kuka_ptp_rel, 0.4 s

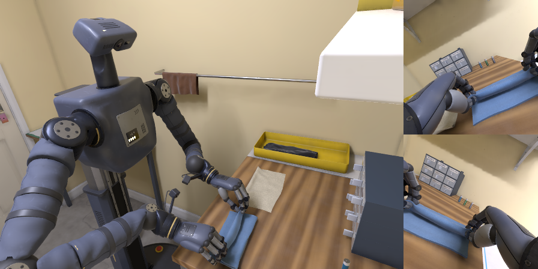R joints 48 58 -93 129 -25 -67 110, 482 -161 172, 51 20 -84, 86 -7 51, 0, tips 17 44 123, 21 59 126, 4 56 125, -12 50 122, -27 52 109. L joints 13 21 -53 120 -28 -62 66, 491 7 173, 49 -25 -83, -86 0 -51, 0, tips 16 -43 123, 21 -59 126, 4 -58 126, -12 -51 122, -27 -53 109. Torso joints 757. Base. Camera 670 -590 768, -40 81 -44, 91 41 -8

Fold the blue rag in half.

R: PTP_REL {A1 -2.46, A2 -0.34, A3 -0.71, A4 0.10, A5 -4.78, A6 -1.71, A7 1.36}
L: PTP_REL {A1 -2.30, A2 0.63, A3 -0.63, A4 0.42, A5 -3.77, A6 1.48, A7 1.45}
L: GRIP(0.0)
